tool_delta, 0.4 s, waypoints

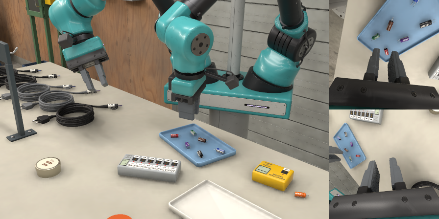R -167 281 821, 35 84 -42, -94 32 -16, 23. L 57 350 807, 2 99 16, -43 15 -89, 20. Camera 435, 0 39 92, 100 1 0

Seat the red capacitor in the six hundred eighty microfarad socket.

R573485561519534472497 L483497533482502451500
